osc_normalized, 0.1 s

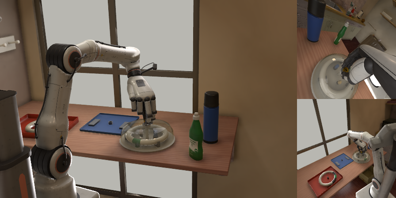R 509 -158 871, 1 -1 -100, -69 -73 0, 15, tips 21 46 176, 33 79 177, 10 85 179, -15 61 79, -31 60 72. Base. Camera -749 -806 1433, 85 43 -31, 44 -90 -3

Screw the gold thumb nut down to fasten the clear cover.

[0.000, 0.000, 0.000, 0.000, 0.000, 0.000, 0.99, 0.000, 0.000, 0.000, 0.000, 0.000, 0.000, 0.000, 0.000, 0.000, 0.000, 0.000, 0.000, 0.000, 0.000, 0.000, 0.000, 0.000, 0.000]
